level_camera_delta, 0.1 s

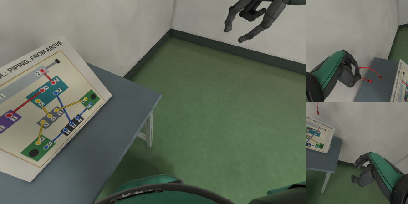R 231 174 364, -32 95 7, -65 -27 71, 31, tips 15 24 124, 24 69 125, 6 70 125, -10 40 66, -21 39 60. L -504 -34 291, 1 97 24, 35 22 -91, 0, tips 17 -38 107, 19 -51 108, 6 -45 63, -10 -43 56, -22 -42 51. Base. Head -11 49. Camera 1316, 2 81 59, 100 -2 0

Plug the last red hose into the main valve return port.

R500501500500500500501t500500500i500500500m499501500r500500501l501500500 L529501506503507500501t501493496i501507496m500500500r500500500l501500500 B500500500
